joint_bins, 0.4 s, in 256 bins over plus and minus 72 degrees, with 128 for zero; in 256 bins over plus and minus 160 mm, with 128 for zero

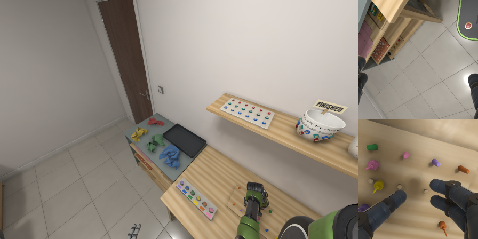R joints 39 -1 80 -36 -73 -97, 338 -500 868, 2 7 -100, 40 91 7, 30, tips 0 -24 146, 12 23 147, -12 23 146. L joints -6 -56 137 0 -92 1, 166 212 1011, 48 -5 -88, -87 8 -48, 126, tips 0 75 145, 12 -74 147, -12 -74 147. Torso joints 829. Base. Camera 115 -4 1845, 76 -3 -65, -4 -100 0

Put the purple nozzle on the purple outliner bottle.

147 143 105 156 167 58 59 128 128 128 128 128 128 128 128 128 128 128 128 128 128 128 255 128 128 128 128 128 128 128 128 128 128 128 128 128
